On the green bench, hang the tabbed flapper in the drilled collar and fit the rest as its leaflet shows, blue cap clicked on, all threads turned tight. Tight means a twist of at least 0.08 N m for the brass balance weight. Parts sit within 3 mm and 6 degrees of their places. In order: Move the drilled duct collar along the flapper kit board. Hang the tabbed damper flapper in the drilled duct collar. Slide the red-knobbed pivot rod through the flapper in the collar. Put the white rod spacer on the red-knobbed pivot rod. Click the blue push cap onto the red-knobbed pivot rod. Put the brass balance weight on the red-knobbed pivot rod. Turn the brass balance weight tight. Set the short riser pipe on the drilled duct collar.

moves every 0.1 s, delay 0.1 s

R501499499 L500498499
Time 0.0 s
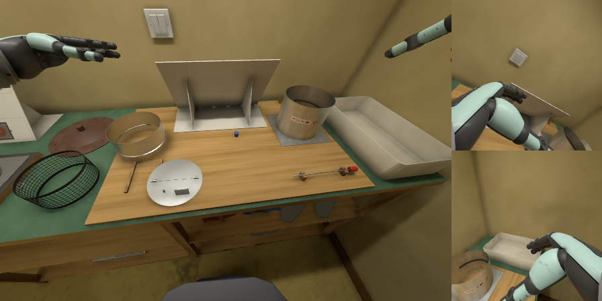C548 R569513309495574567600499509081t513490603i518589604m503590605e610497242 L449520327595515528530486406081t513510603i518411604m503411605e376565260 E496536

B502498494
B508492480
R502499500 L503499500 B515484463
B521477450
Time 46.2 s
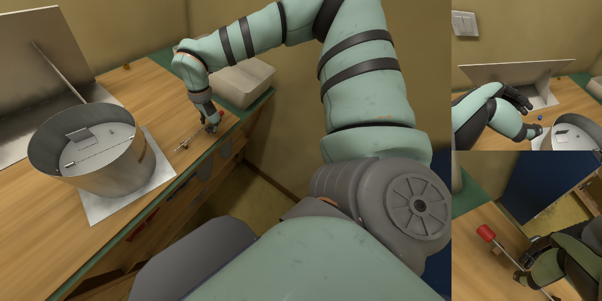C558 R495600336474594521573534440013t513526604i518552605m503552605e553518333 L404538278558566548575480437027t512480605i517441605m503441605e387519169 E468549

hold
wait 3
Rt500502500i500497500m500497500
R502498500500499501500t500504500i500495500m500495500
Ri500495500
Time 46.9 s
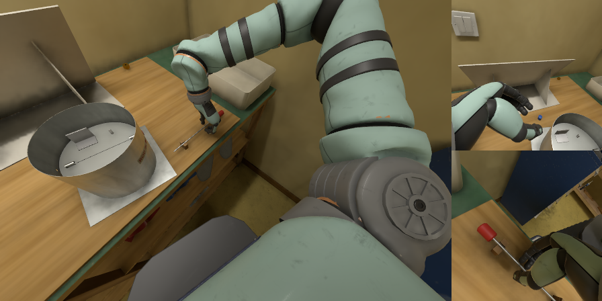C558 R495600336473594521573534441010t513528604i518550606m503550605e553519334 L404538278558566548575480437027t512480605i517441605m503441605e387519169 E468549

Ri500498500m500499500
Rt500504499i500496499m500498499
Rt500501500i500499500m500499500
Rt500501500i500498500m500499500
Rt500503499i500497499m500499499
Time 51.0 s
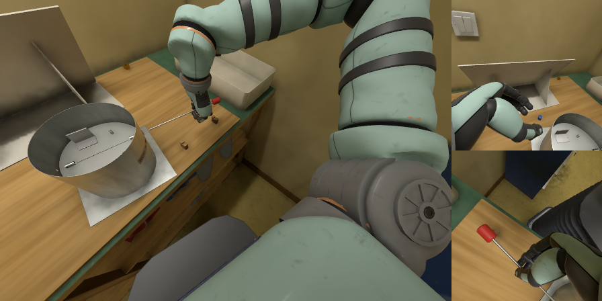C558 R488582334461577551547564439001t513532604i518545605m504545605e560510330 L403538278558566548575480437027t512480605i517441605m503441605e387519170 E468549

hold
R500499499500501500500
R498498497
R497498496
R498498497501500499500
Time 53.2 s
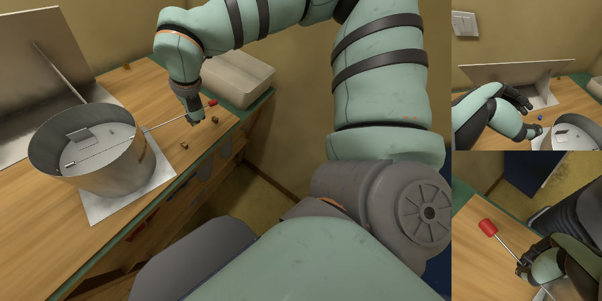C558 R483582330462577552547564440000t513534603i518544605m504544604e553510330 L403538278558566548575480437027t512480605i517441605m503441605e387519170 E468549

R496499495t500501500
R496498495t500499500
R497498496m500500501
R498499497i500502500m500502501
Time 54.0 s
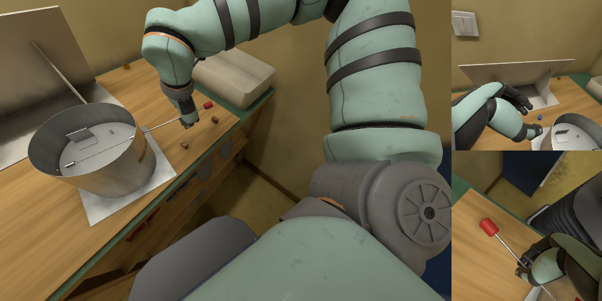C558 R480582328462577552547564439001t513533603i518546605m503546605e550510330 L403538278558566548575480437027t512480605i517441605m503441605e387519170 E468549

hold
hold
hold
hold
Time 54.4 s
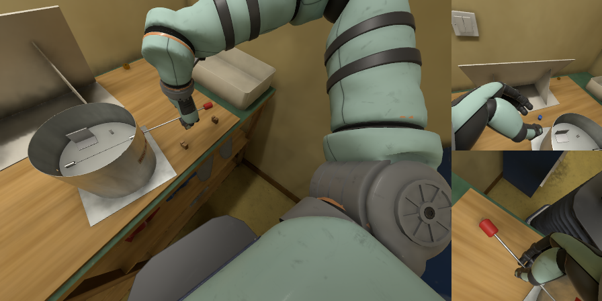C558 R480582328462577552547564439003t513532604i518548605m503548605e550510330 L403538278558566548575480437027t512480605i517441605m503441605e387519170 E468549

hold
hold
hold
hold
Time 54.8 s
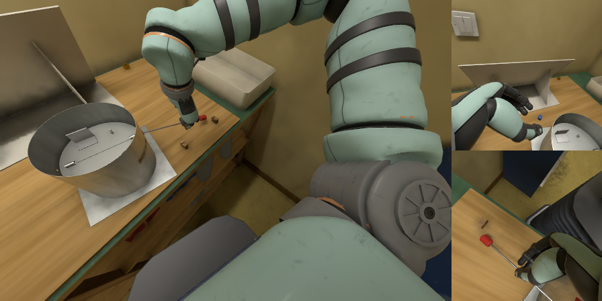C558 R480582328462577552547564439003t513532604i518547605m503548605e550510330 L403538278558566548575480437027t512480605i517441605m503441605e387519170 E468549

hold
R502500500499500502500
R503502500497499504500t500496500i500503500m500503500
R505504502494498507500t500494500i500506500m500506500
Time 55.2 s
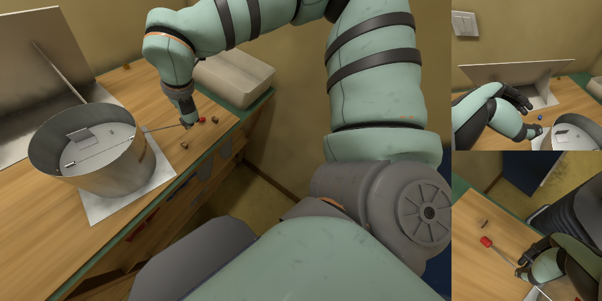C558 R480582328461577551546564439003t513532604i518547605m503548605e552511331 L403538278558566548575480437027t512480605i517441605m503441605e387519170 E468549

R506507503492497509500
R507510504490496512500
R507511504489495513500
R506511504490495513500
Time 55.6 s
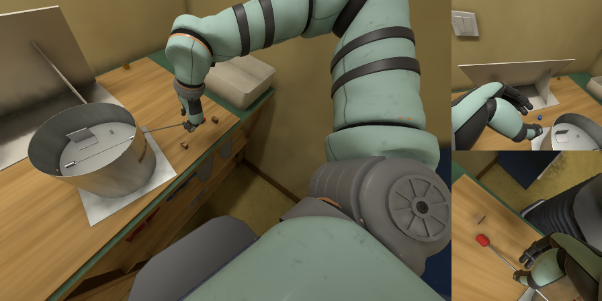C558 R481585329449576540541563433014t513526604i518553605m503553605e561516332 L403538278558566548575480437027t512480605i517441605m503441605e387519170 E468549

R504511504491496511500t500501500i500499500m500499500e519516501
R500510503493498508500t500504499e509510501
R497509503496499505500t500501500e501508502
R495508503498499502500t500503500e495508504
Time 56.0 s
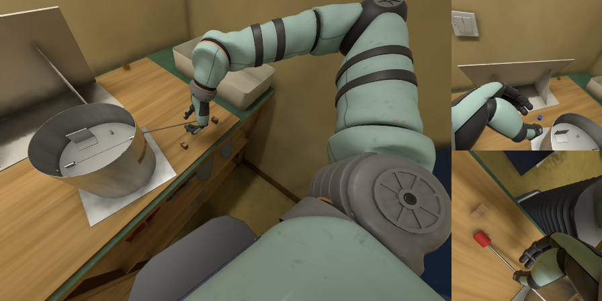C558 R482591330435571527535559427013t513527604i518553605m503553605e569523332 L403538278558566548575480437027t512480605i517441605m503441605e386519170 E468549

R494507502t500498500
R495504501
R498502500t500498500
hold
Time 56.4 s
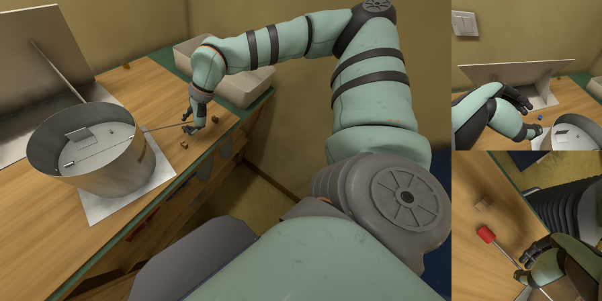C558 R479594331434571525534558426013t513527604i518552605m503553605e567525333 L404537278558566548575480437027t512480605i517441605m503441605e387519169 E468549

hold
hold
hold
R500498499
Rt500502500i500499500m500497500
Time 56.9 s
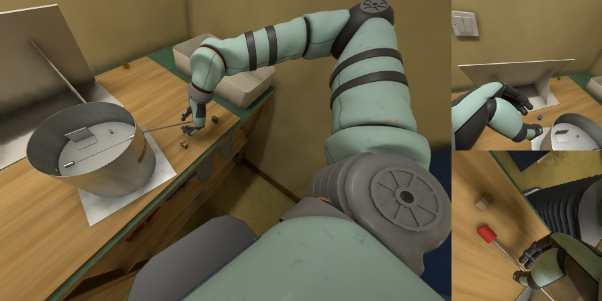C558 R479594331434571525534558426014t513526604i518552605m503552605e567525334 L404537278558566548575480437027t512480605i517441605m503441605e387519169 E468549

R500499499t500504500i500497500m500495500
hold
Rt500504500i500496500
R500499499501499501500t500501500i499500500
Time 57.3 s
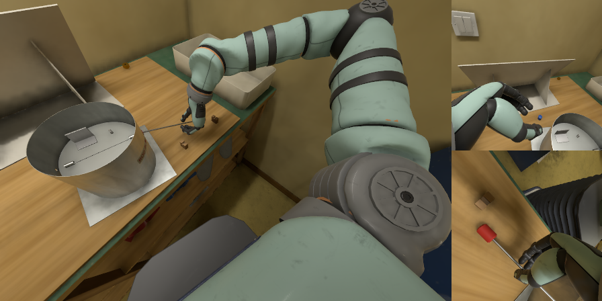C558 R479594331434571525534558426007t513530604i518550605m503548605e566525334 L404537278558566548575480437027t512480605i517441605m503441605e387519169 E468549

Rt500504499i500498500m500498500
R501498499500500500500t500499500i500501500m501500500
Rt500503499i500498499m500499499
Rt500503499i500498499
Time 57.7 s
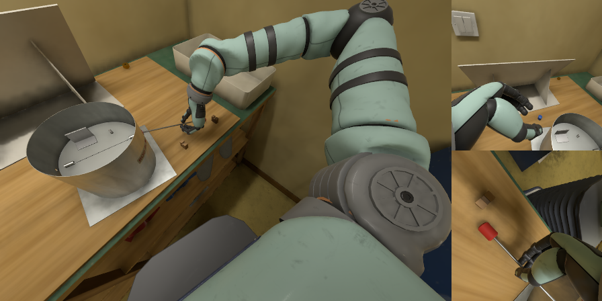C558 R479594331433570525535559427004t513532604i518549605m503547605e566525334 L404537278558566548575480437027t512480605i517441605m503441605e387519169 E468549

hold
hold
hold
Rt500501500
R501497500501500499500
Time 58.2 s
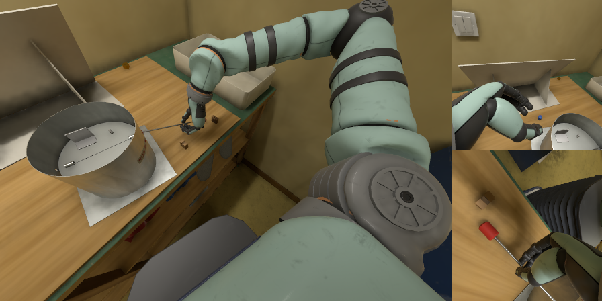C558 R479594331433570525535559427001t513533603i518547604m503547605e566525334 L404537278558566548575480437027t512480605i517441605m503441605e387519169 E468549

R502496500502501498500
R503494499503501497500
R504492499504501495500
R504489498505502493500
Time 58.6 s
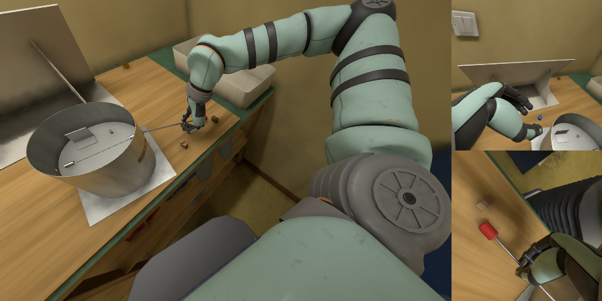C558 R479592332436572528536560429002t513533604i518547604m503547605e566523333 L404537278558566548575480437027t512480605i517441605m503441605e387519169 E468549

R504488498505503493500
R504487498506503492500
R503486498507503491500
R503486498507503491500
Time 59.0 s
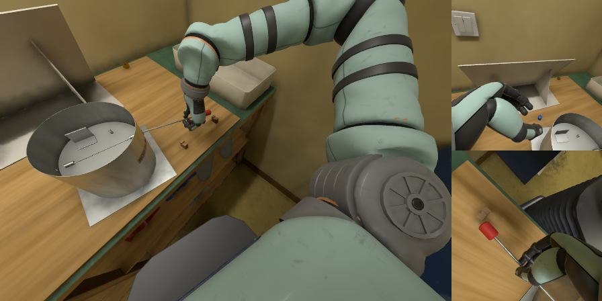C558 R481587331448576538541562433002t513533604i518547604m503547605e561516332 L404537278558566548575480437027t512480605i517441605m503441605e387519169 E468549

R503486497507503491500
R502487496506502492500
R502489497505502493500
R502492498504502495500
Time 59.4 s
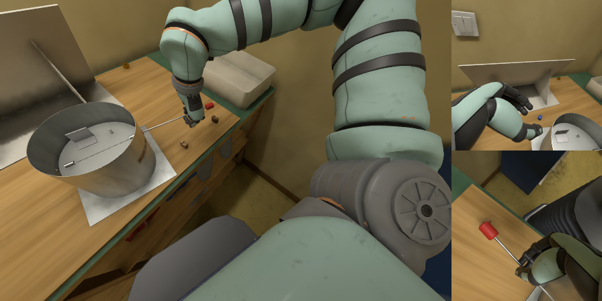C558 R483582330459578547547562437002t513533604i518547604m503547605e556511330 L404537278558566548575480437027t512480605i517441605m503441605e387519170 E468549

R501494499503501497500
R501496499
hold
hold
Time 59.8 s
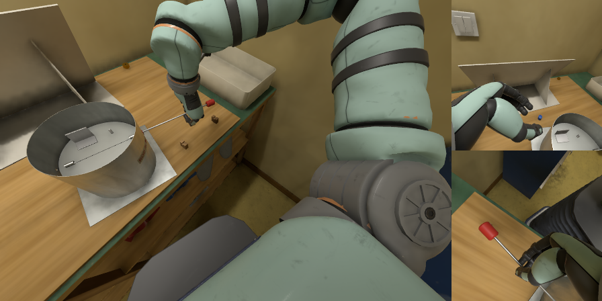C558 R483581330462578549548563438002t513533604i518547604m503547605e554509330 L404537278558566548575480437027t512480605i517441605m503441605e387519170 E468549

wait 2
R501499500
R501500500500499500500
R500500499
R499499498500499501500
R498499497
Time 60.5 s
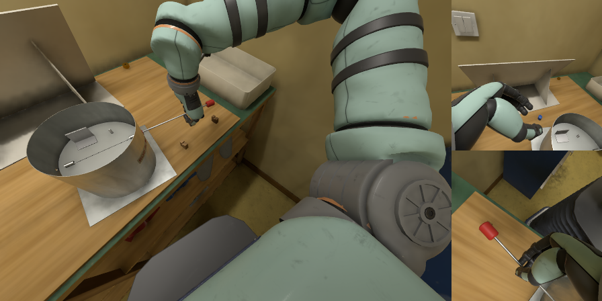C558 R482581330461578549548562439002t513533604i518547604m503547604e554510330 L404537278558566548575480437027t512480605i517441605m503441605e387519169 E468549

R498499497
R498499497
R497498496
R497498496
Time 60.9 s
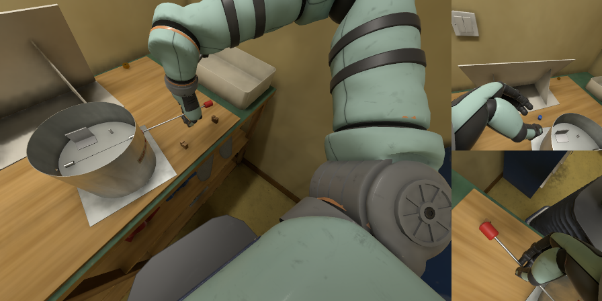C558 R481581329460578549548563439002t513533604i518547604m503547604e553510330 L404537278558566548575480437027t512480605i517441605m503441605e387519170 E468549

R498499497
R499499498
hold
hold
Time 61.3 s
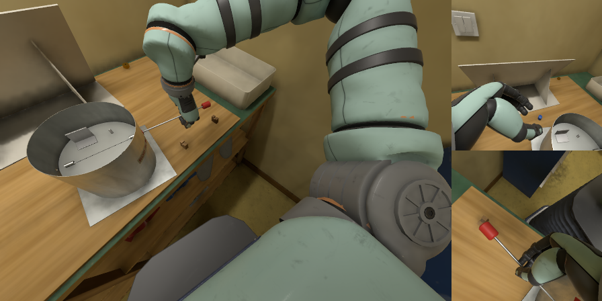C558 R480581328460578549548563439002t513533604i518547604m503547604e551510330 L404537278558566548575480437027t512480605i517441605m503441605e387519170 E468549

hold
R500499498
R498499497
R495499495
R493498493
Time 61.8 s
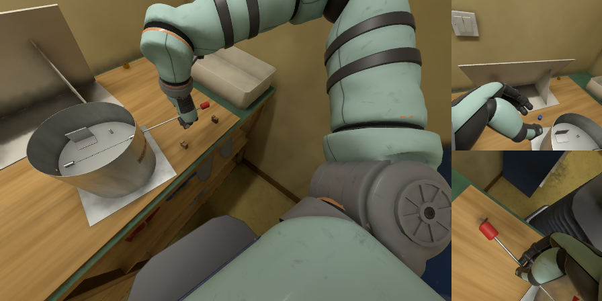C558 R478581327460578549548563439002t513533604i518547604m503547604e549510330 L404537278558566548575480437027t512480605i517441605m503441605e387519169 E468549

R491498491
R490498490
R490499491
R490499491
